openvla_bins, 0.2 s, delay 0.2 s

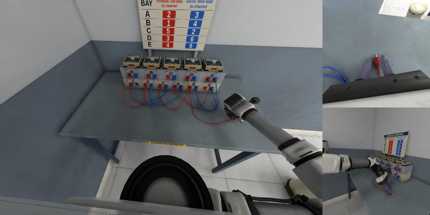R 440 47 622, 58 29 76, 41 69 -59, 28. Base. Head 5 50. Camera 544, 0 -64 -76

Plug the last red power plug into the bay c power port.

129 132 133 128 128 128 65 128 128 128 128 128
